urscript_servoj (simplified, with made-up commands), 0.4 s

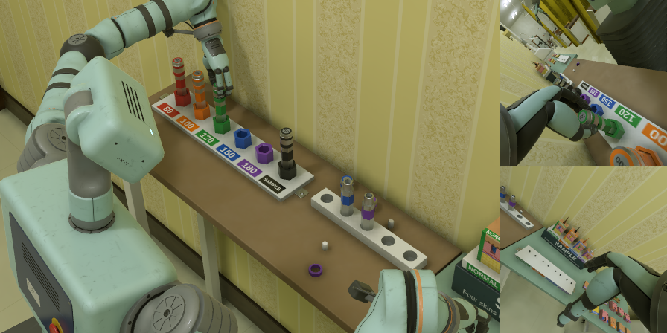R joints 129 134 -83 117 139 -107 47, 317 -470 329, 0 0 -100, 100 0 0, 81, tips 13 -10 103, 18 89 104, 3 90 105. L joints 71 75 -54 60 165 -116 -52, 520 410 126, -1 -1 -100, 7 100 -1, 21, tips 12 -22 104, 21 -55 105, 5 -56 105. Torso joints 223. Base. Camera -212 -875 1237, 39 63 -67, 82 -57 -5
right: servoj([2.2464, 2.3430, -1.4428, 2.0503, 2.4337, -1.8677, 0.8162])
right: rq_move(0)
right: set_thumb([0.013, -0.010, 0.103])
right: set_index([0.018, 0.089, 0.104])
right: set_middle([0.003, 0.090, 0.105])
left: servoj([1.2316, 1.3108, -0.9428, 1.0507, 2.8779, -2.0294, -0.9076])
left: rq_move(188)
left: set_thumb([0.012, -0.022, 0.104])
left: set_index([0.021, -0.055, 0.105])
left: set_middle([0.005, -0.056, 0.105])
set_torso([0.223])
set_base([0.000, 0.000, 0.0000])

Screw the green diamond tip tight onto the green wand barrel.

right: servoj([2.2465, 2.3439, -1.4420, 2.0510, 2.4343, -1.8683, 0.8165])
left: servoj([1.1698, 1.3835, -0.9111, 1.1671, 2.7934, -1.8270, -0.8457])
left: rq_move(169)
left: set_thumb([0.012, -0.019, 0.104])
left: set_index([0.021, -0.059, 0.106])
left: set_middle([0.005, -0.060, 0.105])
set_base([0.000, 0.000, -0.0001])
